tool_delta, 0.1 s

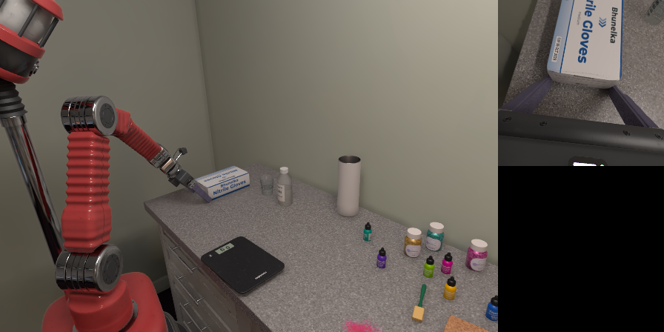R -257 651 1302, 46 82 34, 60 0 -80, 120. Camera 1578, -3 38 92, 100 8 0

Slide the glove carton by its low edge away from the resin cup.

R484500486500501500494
